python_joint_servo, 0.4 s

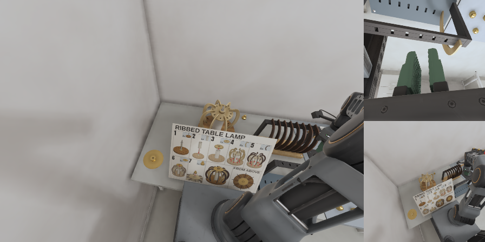R joints 42 12 106 -15 69 -59, 323 -298 272, -24 -10 -96, 40 -92 0, 14. Torso joints 476. Base. Camera 14 179 737, 61 10 -79, 17 -99 0
arm.servo_j([0.736, 0.212, 1.843, -0.258, 1.211, -1.037])
arm.gripper.move(0.014)
torso.move(0.476)
base.move(0.000, 0.000, 0.000)

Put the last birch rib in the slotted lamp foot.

arm.servo_j([0.991, 0.336, 1.763, -0.248, 1.196, -0.907])
